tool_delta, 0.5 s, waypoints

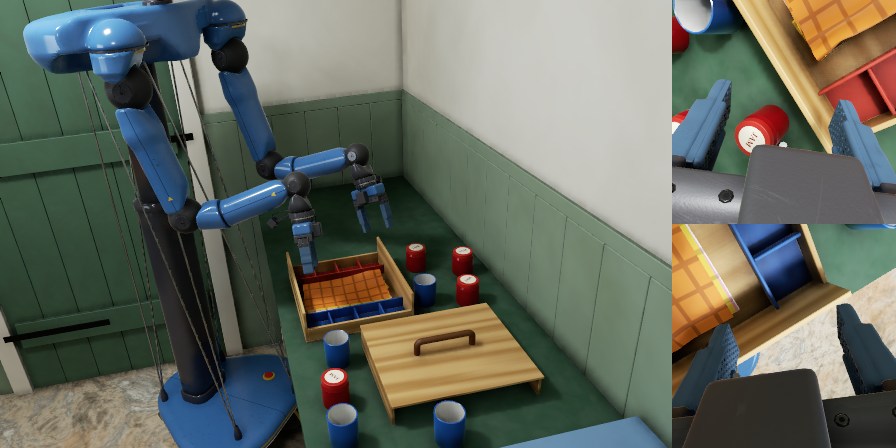R -128 774 1345, 9 94 -32, -6 -32 -95, 78. L 69 768 1548, 21 90 -37, -76 39 52, 78. Base. Camera 955, -3 44 90, 100 8 0

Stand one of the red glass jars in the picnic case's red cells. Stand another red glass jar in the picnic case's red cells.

R524607519506502524505 L461468488504488433505 B500500500
